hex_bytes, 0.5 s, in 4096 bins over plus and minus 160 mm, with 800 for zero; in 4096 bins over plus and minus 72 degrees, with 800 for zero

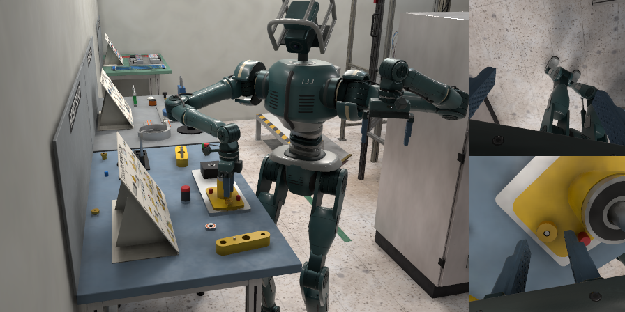R -18 680 1469, 0 100 0, 24 0 97, 39. L 448 439 1312, 0 100 0, -98 0 19, 110. Base. Camera 1608, 0 35 94, 100 0 0

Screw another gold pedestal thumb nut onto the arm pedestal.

8207FA5157FB8017F9A44800800800800800800000800800800
